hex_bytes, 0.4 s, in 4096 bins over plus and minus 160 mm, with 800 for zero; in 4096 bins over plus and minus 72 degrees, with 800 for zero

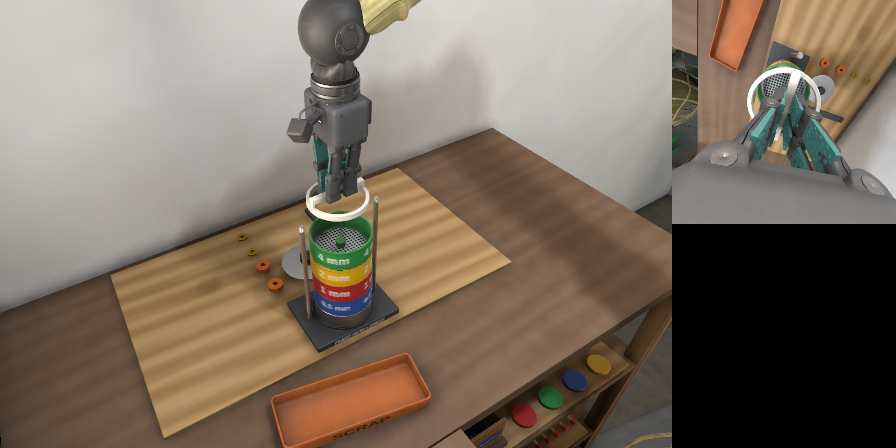R -10 446 605, -1 100 0, -55 -1 83, 9. Base. Camera 748, -2 65 76, 100 3 0

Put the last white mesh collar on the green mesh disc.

7D77FD8A3800800800FFF800800800
